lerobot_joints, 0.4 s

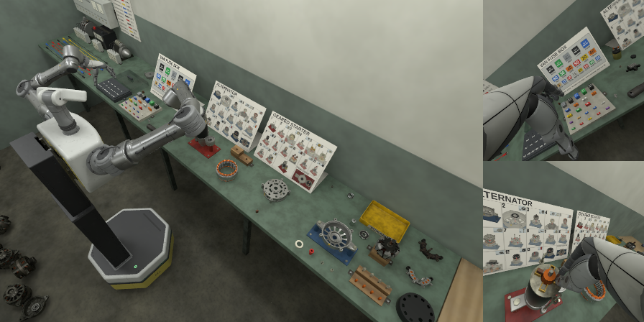R joints 109 60 -95 108 -108 85 -60, 622 -183 235, 16 11 -98, 69 -72 4, 0, tips 17 41 135, 17 60 136, 7 48 72, -11 45 64. L joints -10 85 43 138 87 -89 42, 432 457 305, 0 0 -100, -100 0 0, 104, tips 9 10 133, 25 -112 135, 6 -113 135, -11 -113 131. Torso joints 702. Base. Camera -115 -1138 1254, 50 43 -76, 67 -75 2
{"right_j1.pos": 108.6, "right_j2.pos": 60.5, "right_j3.pos": -94.8, "right_j4.pos": 107.7, "right_j5.pos": -107.8, "right_j6.pos": 84.8, "right_j7.pos": -60.3, "right_grip.pos": 0, "right_thumb_x.pos": 16.8, "right_thumb_y.pos": 40.6, "right_thumb_z.pos": 135.1, "right_index_x.pos": 17.2, "right_index_y.pos": 60.5, "right_index_z.pos": 136.2, "right_middle_x.pos": 6.9, "right_middle_y.pos": 47.5, "right_middle_z.pos": 72.1, "right_ring_x.pos": -10.7, "right_ring_y.pos": 45.3, "right_ring_z.pos": 63.8, "left_j1.pos": -9.5, "left_j2.pos": 85.3, "left_j3.pos": 43.5, "left_j4.pos": 137.8, "left_j5.pos": 86.9, "left_j6.pos": -89.1, "left_j7.pos": 42.4, "left_grip.pos": 100, "left_thumb_x.pos": 8.8, "left_thumb_y.pos": 9.9, "left_thumb_z.pos": 133.1, "left_index_x.pos": 24.9, "left_index_y.pos": -112.5, "left_index_z.pos": 134.8, "left_middle_x.pos": 6.5, "left_middle_y.pos": -112.6, "left_middle_z.pos": 135.3, "left_ring_x.pos": -11.4, "left_ring_y.pos": -113.3, "left_ring_z.pos": 131.3, "t1.pos": 702.1, "forward.pos": 0.0, "left.pos": 0.0, "turn_left.pos": 0.0}

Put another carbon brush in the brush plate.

{"right_j1.pos": 107.9, "right_j2.pos": 60.1, "right_j3.pos": -95.1, "right_j4.pos": 108.0, "right_j5.pos": -108.6, "right_j6.pos": 84.5, "right_j7.pos": -59.5, "right_grip.pos": 0, "right_thumb_x.pos": 16.9, "right_thumb_y.pos": 47.8, "right_thumb_z.pos": 132.7, "right_index_x.pos": 18.3, "right_index_y.pos": 52.9, "right_index_z.pos": 133.6, "right_middle_x.pos": 6.9, "right_middle_y.pos": 47.5, "right_middle_z.pos": 72.3, "right_ring_x.pos": -10.6, "right_ring_y.pos": 45.4, "right_ring_z.pos": 63.8, "left_j1.pos": -9.5, "left_j2.pos": 85.3, "left_j3.pos": 43.5, "left_j4.pos": 137.8, "left_j5.pos": 86.9, "left_j6.pos": -89.1, "left_j7.pos": 42.4, "left_grip.pos": 100, "left_thumb_x.pos": 8.8, "left_thumb_y.pos": 9.9, "left_thumb_z.pos": 133.1, "left_index_x.pos": 24.9, "left_index_y.pos": -112.5, "left_index_z.pos": 134.8, "left_middle_x.pos": 6.5, "left_middle_y.pos": -112.5, "left_middle_z.pos": 135.3, "left_ring_x.pos": -11.4, "left_ring_y.pos": -113.3, "left_ring_z.pos": 131.3, "t1.pos": 702.1, "forward.pos": 0.0, "left.pos": 0.1, "turn_left.pos": 0.0}
